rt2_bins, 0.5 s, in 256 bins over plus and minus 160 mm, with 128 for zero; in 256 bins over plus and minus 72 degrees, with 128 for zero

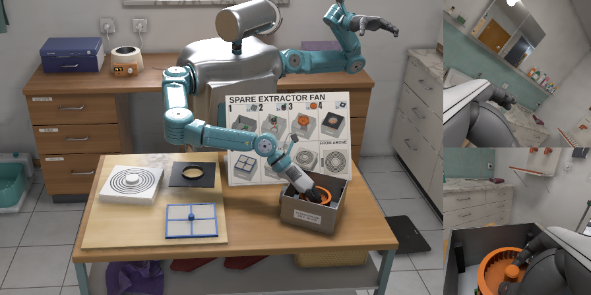R 692 -42 939, 6 52 -85, 100 -6 4, 14, tips 18 27 124, 17 66 125, 7 45 64. L 403 389 1310, 91 -40 -11, -41 -91 -5, 96, tips 15 12 123, 21 -106 124, 4 -106 125. Base. Camera 1605 -817 1818, -76 39 -52, 45 89 1

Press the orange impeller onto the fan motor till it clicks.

0 128 128 128 128 128 128 190 125 125 129 127 129 129 128 127 133 128 128 128 128 128 128 0 128 128 128 128 128 128 128 128 128 128 128 128
